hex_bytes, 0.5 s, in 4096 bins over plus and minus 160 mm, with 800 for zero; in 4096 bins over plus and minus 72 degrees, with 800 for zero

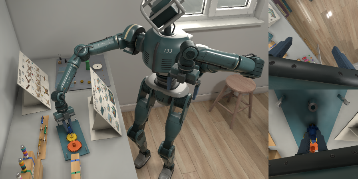R -367 1098 986, 22 93 -30, 80 0 60, 19. L 220 685 838, 0 100 0, 84 0 -54, 110. Base. Camera 1932, 1 63 78, 100 -2 0

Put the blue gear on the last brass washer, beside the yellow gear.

828804868800800800FFF800800800800800800000800800800
